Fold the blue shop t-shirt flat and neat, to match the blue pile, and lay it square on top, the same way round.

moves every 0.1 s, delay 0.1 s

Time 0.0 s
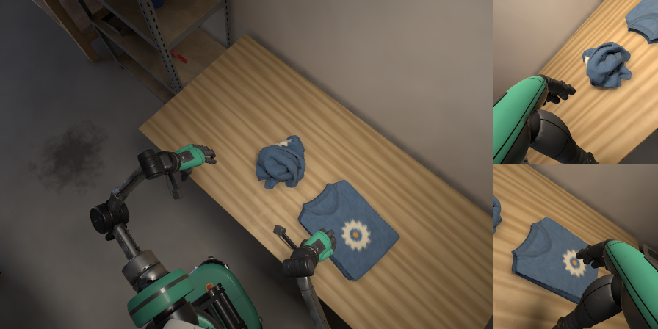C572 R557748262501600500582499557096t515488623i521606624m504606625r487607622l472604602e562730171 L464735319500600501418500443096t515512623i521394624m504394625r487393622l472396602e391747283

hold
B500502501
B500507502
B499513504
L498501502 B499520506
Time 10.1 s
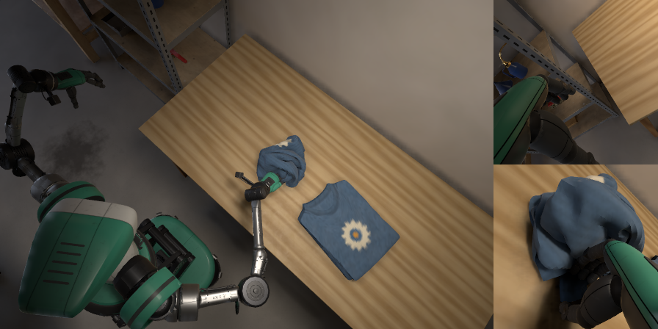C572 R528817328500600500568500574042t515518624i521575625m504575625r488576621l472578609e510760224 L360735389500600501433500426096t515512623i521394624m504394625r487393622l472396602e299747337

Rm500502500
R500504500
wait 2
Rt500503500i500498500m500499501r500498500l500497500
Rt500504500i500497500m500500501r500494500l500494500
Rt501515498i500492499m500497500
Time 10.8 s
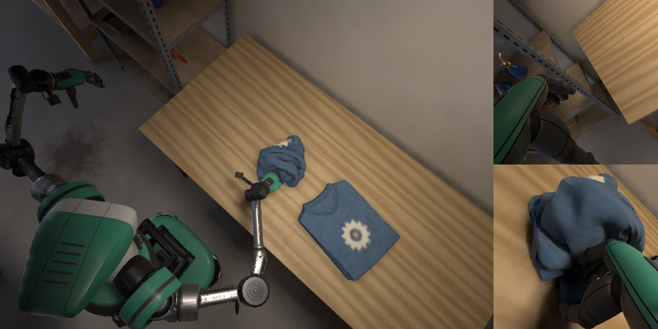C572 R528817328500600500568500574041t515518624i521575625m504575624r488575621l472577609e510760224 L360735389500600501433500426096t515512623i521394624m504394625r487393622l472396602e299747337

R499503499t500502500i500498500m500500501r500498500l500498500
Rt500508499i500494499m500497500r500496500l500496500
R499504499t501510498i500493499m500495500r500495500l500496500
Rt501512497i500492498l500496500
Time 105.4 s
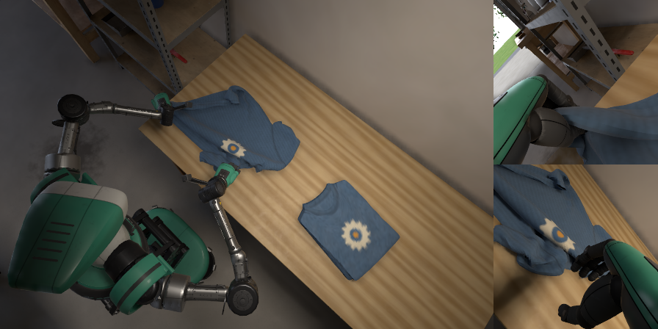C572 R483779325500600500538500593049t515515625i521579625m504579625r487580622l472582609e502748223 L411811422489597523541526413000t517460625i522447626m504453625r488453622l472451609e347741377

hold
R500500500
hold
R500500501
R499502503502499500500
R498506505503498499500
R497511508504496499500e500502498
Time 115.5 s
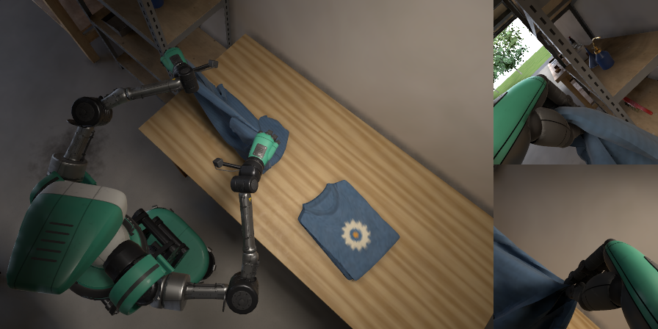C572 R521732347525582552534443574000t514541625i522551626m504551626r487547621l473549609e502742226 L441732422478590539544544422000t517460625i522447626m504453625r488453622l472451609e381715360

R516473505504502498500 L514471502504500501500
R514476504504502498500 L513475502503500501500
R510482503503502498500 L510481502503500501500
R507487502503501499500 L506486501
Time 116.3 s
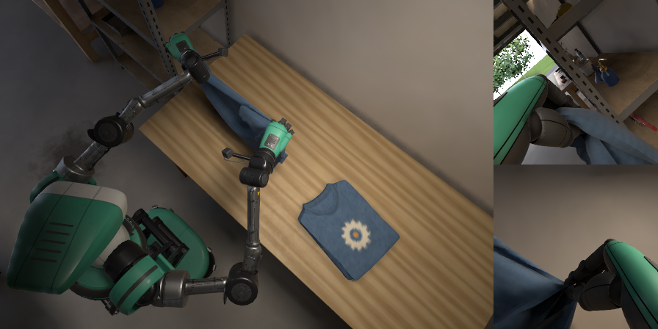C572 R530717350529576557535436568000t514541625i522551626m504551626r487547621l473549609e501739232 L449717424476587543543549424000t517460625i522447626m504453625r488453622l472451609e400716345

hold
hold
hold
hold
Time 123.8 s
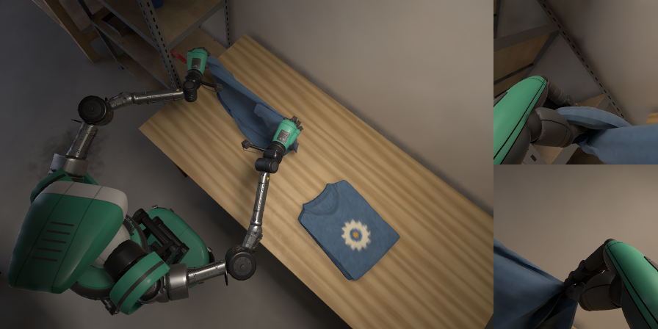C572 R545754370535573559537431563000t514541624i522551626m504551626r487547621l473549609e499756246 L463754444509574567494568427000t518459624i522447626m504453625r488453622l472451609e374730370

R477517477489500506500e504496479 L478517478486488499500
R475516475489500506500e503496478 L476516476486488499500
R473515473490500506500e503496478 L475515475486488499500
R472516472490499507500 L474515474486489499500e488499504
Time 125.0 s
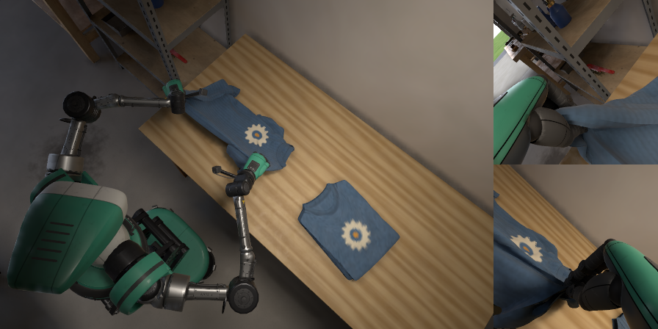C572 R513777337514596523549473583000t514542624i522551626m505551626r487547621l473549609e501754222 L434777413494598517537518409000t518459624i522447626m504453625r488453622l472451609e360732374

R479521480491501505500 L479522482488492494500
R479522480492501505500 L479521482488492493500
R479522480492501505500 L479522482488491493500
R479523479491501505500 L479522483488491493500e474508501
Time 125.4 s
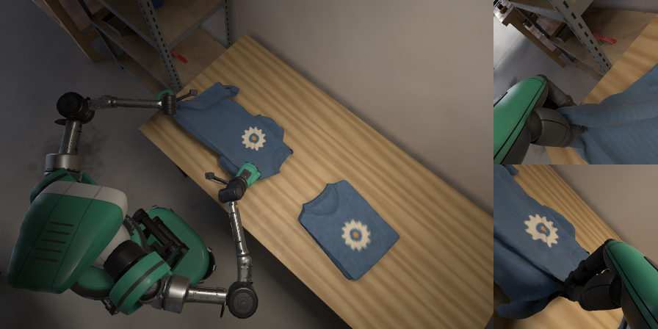C572 R504786329507599511551487585000t514542624i522551626m505551626r487547621l473549609e501755219 L425786405503600500548499413000t518459624i522447626m504453625r488453622l472451609e351737376

R479523480491501506500 L480523483488492493500
R479522480491500506500 L480523483488492493500
R479522479492500505500 L480523483488492493500
R479521478492501505500 L480522483489492493500
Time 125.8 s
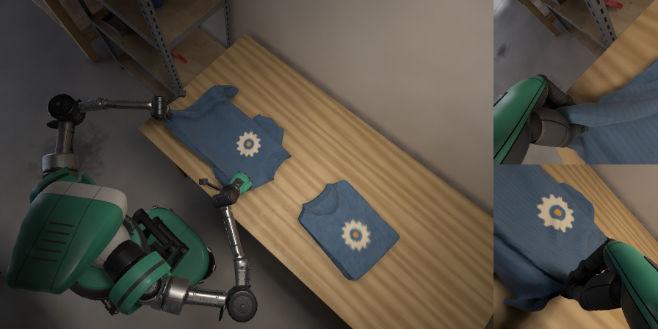C572 R495796320499600499553501585000t514542624i522551626m505551626r487547621l473549609e500756216 L418796398514598485557480421000t518459624i522447626m504453625r488453622l472451609e340741376

R479521478491501505500e499500495 L480522482489492493500
R478520478491500505500 L480522481489492492500
R479518478492500505500 L480521481490493492500
R480517478493500504500 L481519482492494492500
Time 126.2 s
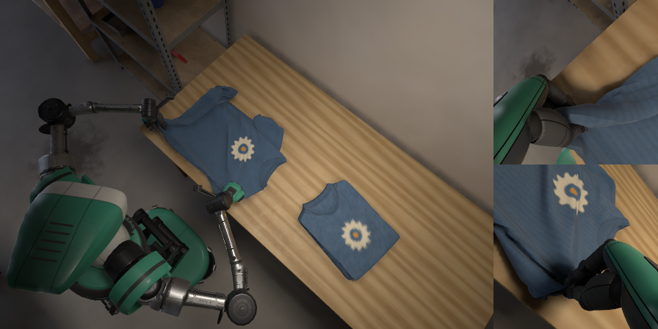C572 R486805310493599487553515584000t514543624i522551626m505551627r487547621l473549609e500757213 L410805390526592472562462432000t517459624i522447627m504453625r488453622l472451609e329746374

R483513481494500503500 L484516484493495493500
R486510485496500503500 L488512488494497495500
R491507490497500502500 L492508492496498497500
R495504495498500502500 L495504496498499498500
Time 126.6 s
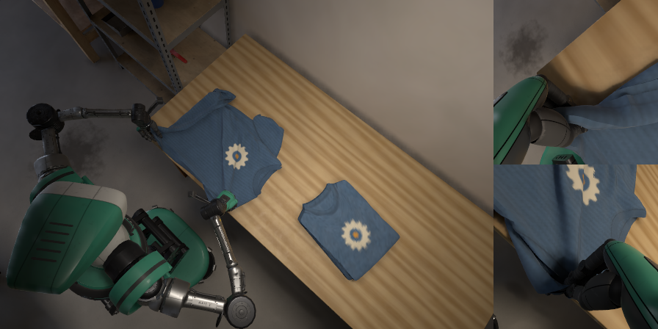C572 R479810302488597480552524582000t514543624i522552626m505552627r487547621l473549609e499758210 L404812383537586466563449441000t517459624i522447627m504453625r488453622l472451609e318748371

R498501498
R500500500499500500500 L500500500
hold
hold
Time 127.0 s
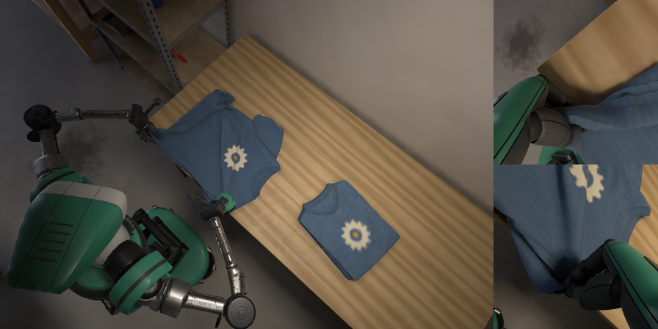C572 R478812301486597478552526581000t514543624i522552626m505552627r487547621l473549609e499758210 L403813382539585464562447442000t517459624i522447627m504453625r488453622l472451609e316749370

hold
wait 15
Rt507543472m501484491
Rt505530483i497483491m500493494r499506501l498506501
Rt502502497i499505500m500509498r500512501l498514501
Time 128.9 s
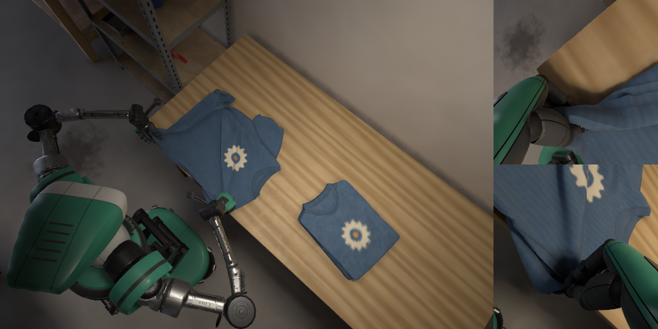C572 R478812301487596477552526581000t514543624i522552626m504552627r487547621l473549609e499758210 L403813382539585464562447442000t517459624i522447627m504453625r488453622l472451609e316749370

Rt501480501i499518500m501515500r499521501l499520500
Rt501476501i499520499m501518499r500516500l501516500
Rt501477501i499517498m500514500r501509499
Rt500491500i499507499m500507499r501507499l501507499
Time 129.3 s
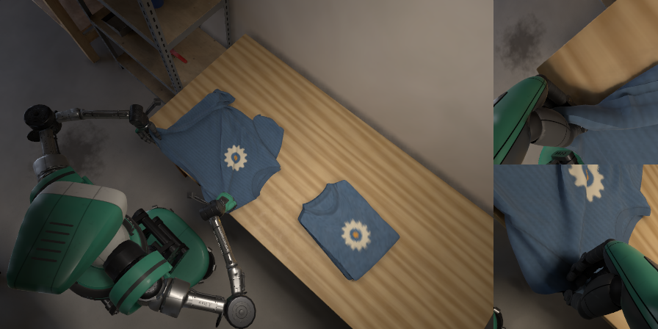C572 R478812301487596477552526581022t515529624i522566626m504566626r487566622l471568610e499758210 L403813382539585464562447442000t517459624i522447627m504453625r488453622l472451609e316749370

Rt500499500i499501500m500502500
hold
hold
hold
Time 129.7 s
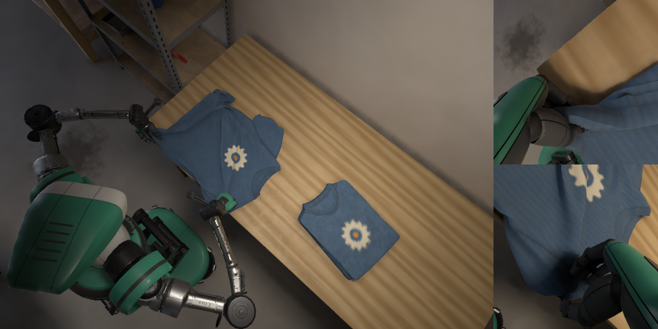C572 R478812301487596477552526581037t515521624i521573625m504573625r488573621l472575609e499758210 L403813382539585464562447442000t517459624i522447627m504453625r488453622l472451609e316749370

R500494500501501500500
R501488500502502499500
R502482500503503498500
R504479501503503498500
R507478502504504498500
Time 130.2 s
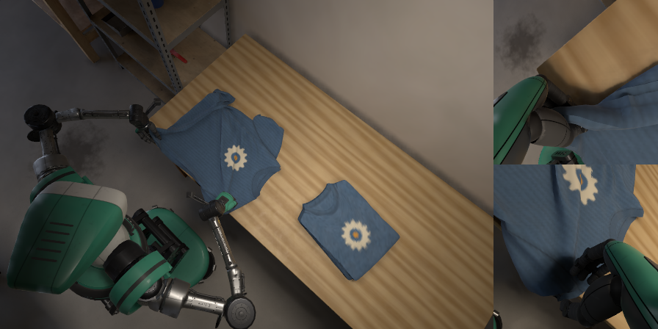C572 R478808301487597480554524581037t515521624i521573625m504573625r488573621l472575609e499757209 L403813382539585464562447442000t517459624i522447627m504453625r488453622l472451609e316749370

R509482503505505497500
R512489504506507496500
R514496505507508495500
R518500505507509494500
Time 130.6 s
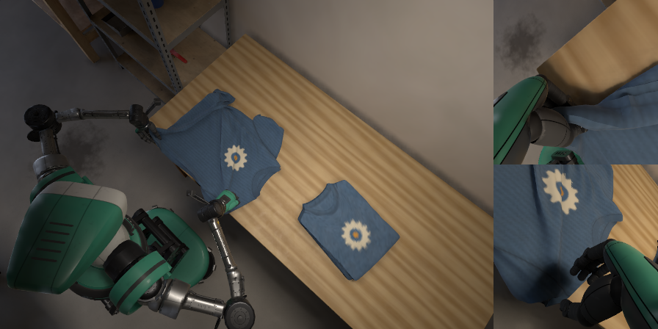C572 R482801303490599488561516578037t515521624i521573625m504573625r488573621l472575609e498755208 L403813382539585464562447442000t517459624i522447627m504453625r488453622l472451609e316749370

R521502505507509493500
R523504506506508494500
R522505506506507495500
R518505505504505496500
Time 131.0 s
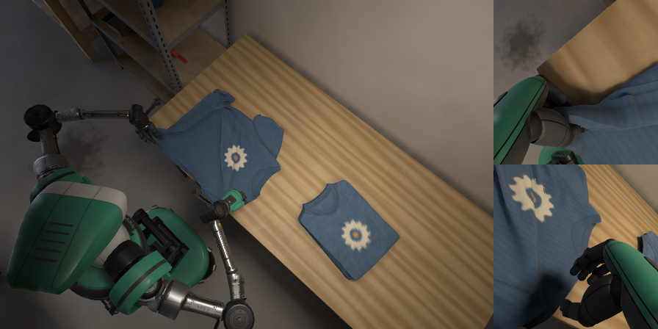C572 R491801305498600498571503571036t515521624i521573625m504573625r488573621l472575609e498756206 L403813382539585464562447442000t517459624i522447627m504453625r488453622l472451609e316749370

R513504503503504496500
R506502502
hold
hold
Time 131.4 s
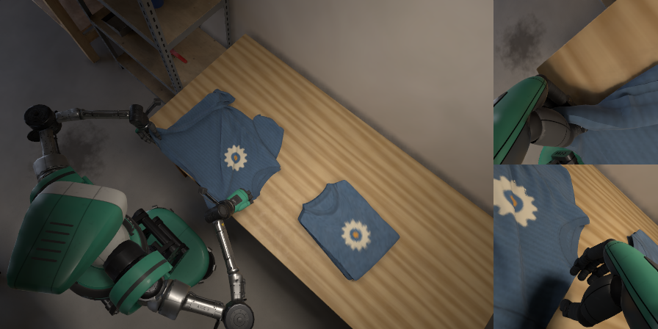C572 R496803307503600503575496567036t515521624i521573625m504573625r488573621l472575609e498757206 L403813382539585464562447442000t518459624i522447627m504453625r488453622l472451609e316749370

hold
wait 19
R501502500e501497500
R501505500
R502509501500501500500
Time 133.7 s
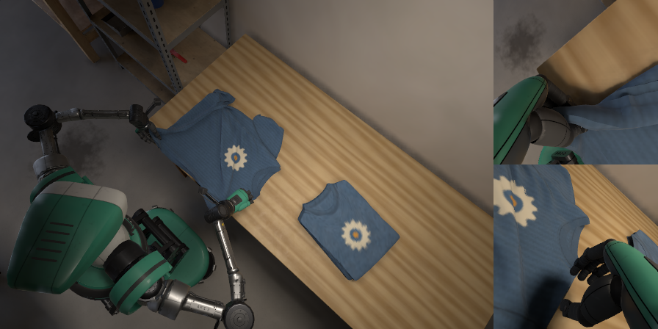C572 R497804307503600503574496567036t515521624i521573625m504573625r488573621l472575609e498757206 L403813382539585464562447442000t518459624i522447627m504453625r488453622l472451609e316749370

R502512501
R503515502500502500500
R503517502
R503517502501502499500
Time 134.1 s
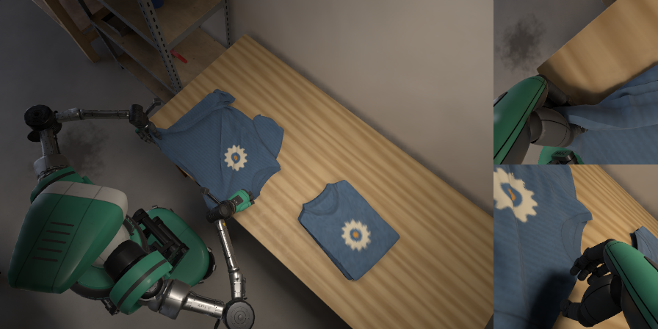C572 R498809308503600502576496565036t515521624i521573625m504573625r488573621l472575609e498758206 L403813382539585464562447442000t518459624i522447627m504453625r488453622l472451609e316749370

R503515501
R502511501500501500500
R501506501
R500503501
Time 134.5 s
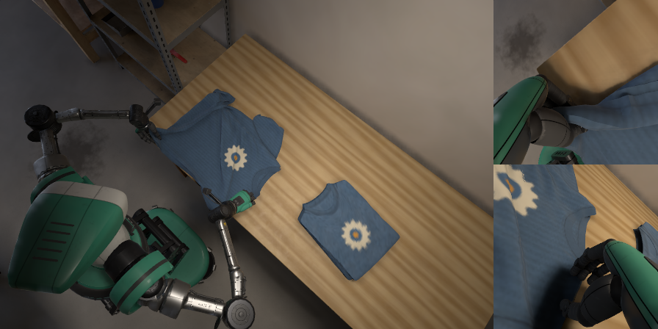C572 R499814309503600503577496564036t515521624i521573625m504573625r488573621l472575609e498760207 L403813382539585464562447442000t518459624i522447627m504453625r488453622l472451609e316749370

hold
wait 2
R501500499
R501502499
R500503500
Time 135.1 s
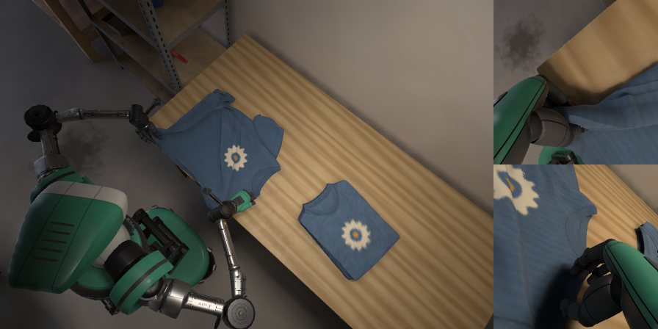C572 R499815309503600503577496564036t515521624i521573625m504573625r488573621l472575609e498761208 L403813382539585464562447442000t518459624i522447627m504453625r488453622l472451609e316749370

R499504500
R500504500
R500505500
R500505500
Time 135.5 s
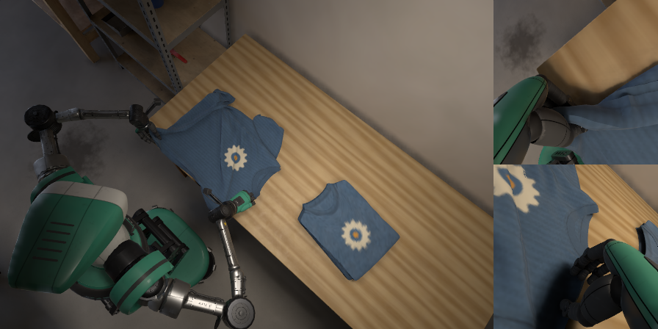C572 R499817309503600503577496564036t515521624i521573625m504573625r488573621l472575609e498761208 L403813382539585464562447442000t518459624i522447627m504453625r488453622l472451609e316749370

R499505500
R500500500
hold
hold
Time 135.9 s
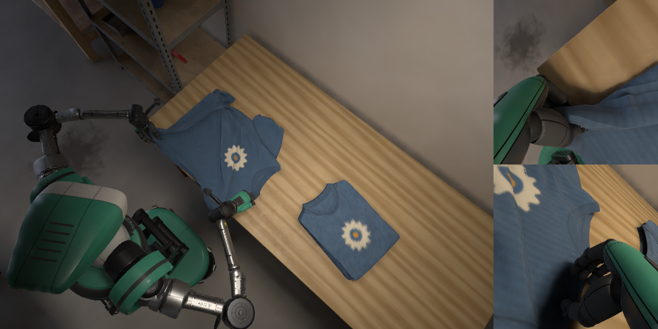C572 R499818309503600503577496564036t515522624i521573625m504573625r488573621l472575609e498761208 L403813382539585464562447442000t518459624i522447627m504453625r488453622l472451609e316749370

hold
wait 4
R500501499
R500502499
hold
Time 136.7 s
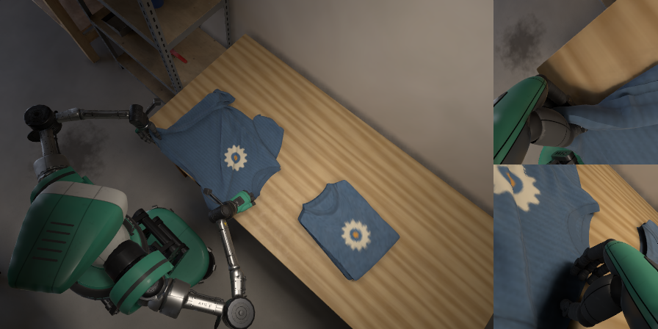C572 R499818309503600503577496564036t515521624i521573625m504573625r488573621l472575609e498761208 L403813382539585464562447442000t518459624i522447627m504453625r488453622l472451609e316749370

R500502500
R500503500t500500501
hold
hold
hold
Rt501499500
hold
hold
hold
hold
Rt500499500
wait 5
R500503500500500500500t501499500
R500503500499500501500t501500500i500499500m500499500r500499500l500498500
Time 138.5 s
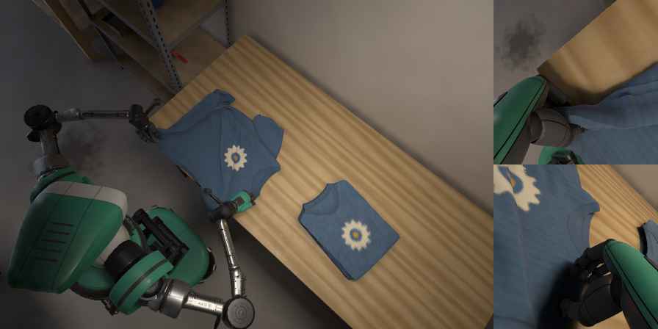C572 R499818309503600503577496564036t515521624i521573625m504573625r488573621l472575609e498761208 L403813382539585464562447442000t518459624i522447627m504453625r488453622l472451609e316749370

Rt500503500r500495500l500495500
Rt501515497i500493499m500497499
Rt502527492i500487497m500494498
Rt503531489i500484496m500492498r500498500l500498500
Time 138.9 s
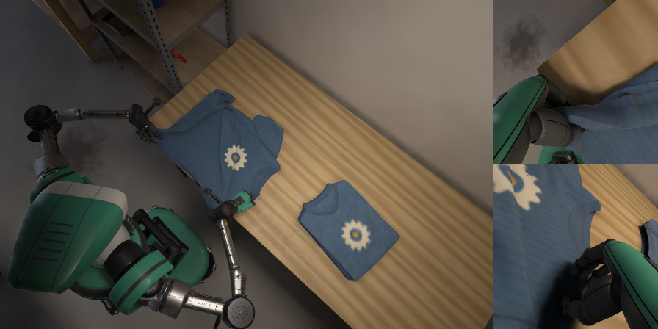C572 R499818309502600502577498564025t515529623i521569625m504571624r488569621l472571609e498761208 L403813382539585464562447442000t518459624i522447627m504453625r488453622l472451609e316749370

Rt503523491i500486496m500492498r500496500l500497500
R500501500t501508497i500492498m500494499r500495500l500495500
Rt500500502i500495500m500497501r500495500l500495500
R500502500t499495503i500497500m500499501r500496500l500496500
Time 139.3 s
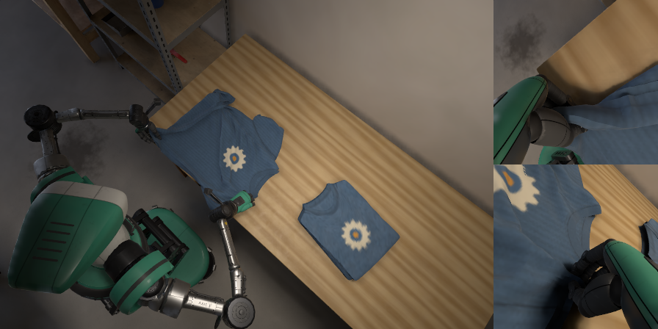C572 R499818309502600502577497564000t517548618i521561623m504562623r488564621l472566609e498762208 L403813382539585464562447442000t518459624i522447627m504453625r488453622l472451609e316749370

R500503500t499493503i500498500m500500501r500496500l500496500
Rt499492503i500499500m500500501r500496500l500496500
Rt499493503i500501501
R499503499t500494502m500501501
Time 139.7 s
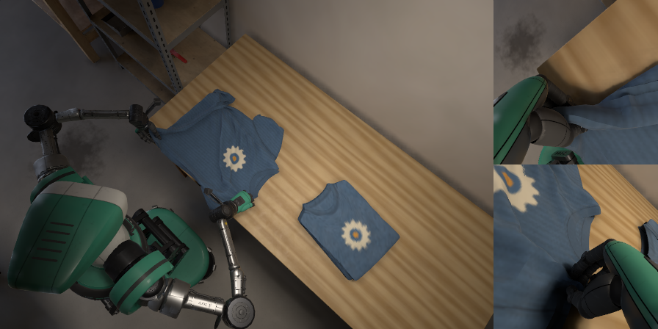C572 R499818309503600502577497564005t516541621i521560624m504561624r488559621l472561609e498762208 L403813382539585464562447442000t518459624i522447627m504453625r488453622l472451609e316749370

Rt500495502i500502501m500502501r500501500l500501500
Rt500492502i500504501m500503501r500505500l500505500
Rt499490502i500505501m500504501r500507500l500507500
Rr500506500
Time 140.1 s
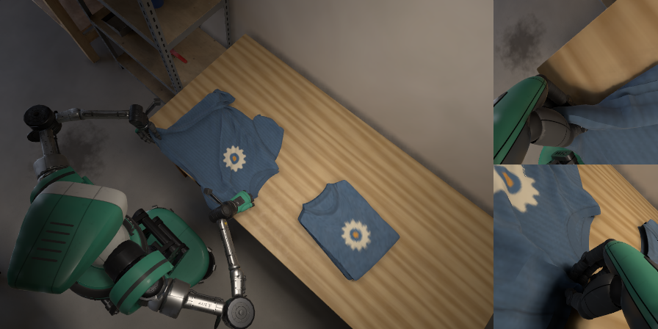C572 R499818309503600502577497564010t515537623i521561624m504562624r488561621l472564609e498762208 L403813382539585464562447442000t518459624i522447627m504453625r488453622l472451609e316749370

R500503499t500490502i500505501m500503501
Rt500494502i500502501m500500501r500499500l500499500
Rt500500501i500499500r500494500l500495500
Rt501508498i500495499m500498499
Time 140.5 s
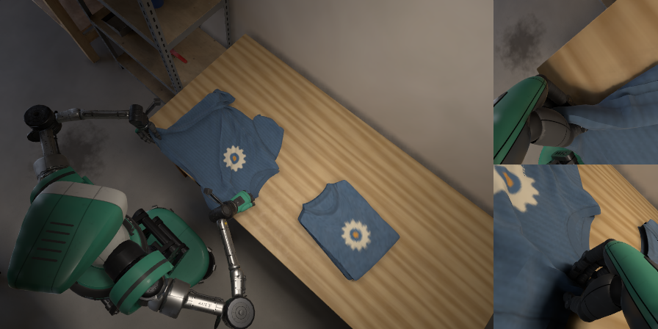C572 R499818309502600502577497564017t515532624i521564625m504564625r488565621l472567609e498762208 L403813382539585464562447442000t518459624i522447627m504453625r488453622l472451609e316749370

R500503499t501514496i500492498m500496499l501496500
Rr500498500
R500502500t502516494i500491497m500495499l500498500
Rt502514494i500491497r500498500l500498500
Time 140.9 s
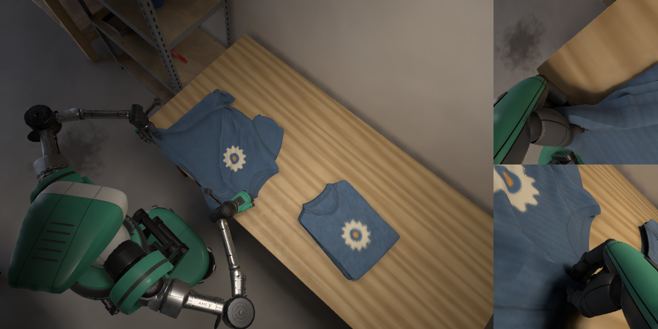C572 R499818309502600502577497564003t516542621i521559624m504561624r488559621l473562609e498762208 L403813382539585464562447442000t518459624i522447627m504453625r488453622l472451609e316749370

Rt501511496i500493498l500498500
R500503500t501508497i499494498r500498500l500498500
Rt500504499i499495499m500498500
Rt500501500i500497500
Rt500499501i500498500m500499500r500499500l500499500
hold
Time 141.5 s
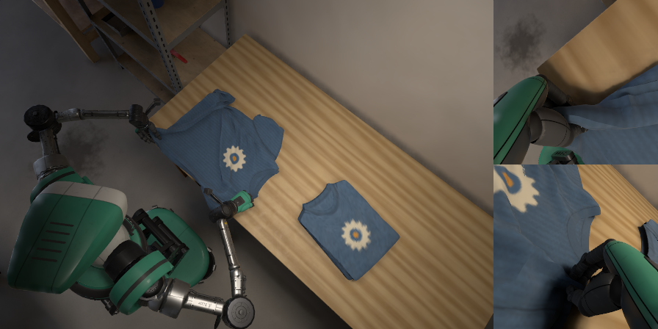C572 R499818309503600502577497564003t516541622i521558624m504560624r488557621l472558609e498762208 L403813382539585464562447442000t518459624i522447627m504453625r488453622l472451609e316749370

Rt500505499i500496499m500498500r500498500l500499500
Rt501508497i500495498m500497499l500499500
Rt502518492i499489496m500494498
R499503499t503526487i499484494m500492497l500499500
Rt505534479i499479490m501489495
Rt506535478i499478490m501488495
Rt506536477i499477489r500499500l500499500
hold
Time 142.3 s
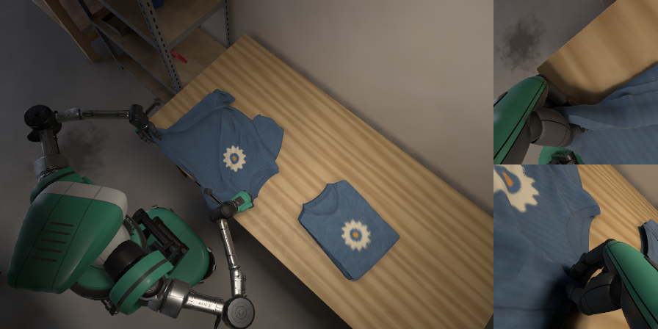C572 R499818309503600502577497564000t517543622i523558625m505559625r488555621l472557609e498762208 L403813382539585464562447442000t518459624i522447627m504453625r488453622l472451609e316749370

Ri497476489m500487494r500498500l500498500
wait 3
Rt506536476i500475488
Rm501487494
hold
hold
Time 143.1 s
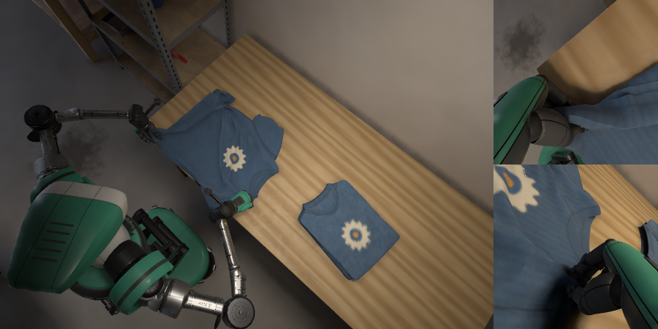C572 R499818309503600502577497564000t516544622i520558625m504558625r488553621l472555609e498762208 L403813382539585464562447442000t518459624i522447627m504453625r488453622l472451609e316749370

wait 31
R501500499500500500500 L502499500
R503496499500499500500 L504497500
R506490498500498500500r500499500 L506495499
R508484498500498500500 L508494499
R510484497501497499500 L510495498
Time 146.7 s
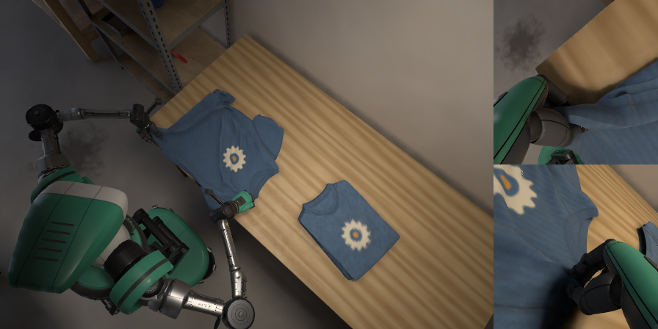C572 R501816308503600502576496565000t516544622i520559625m504558625r488552621l472555609e498761207 L405812382539585464562447442000t518459624i522447627m504453625r488453622l472451609e317749370

R512488496501496499500 L513497498
R514493495501497499500 L516499498
R515495495501497499500 L518500497
R516497494501497499500 L519500496
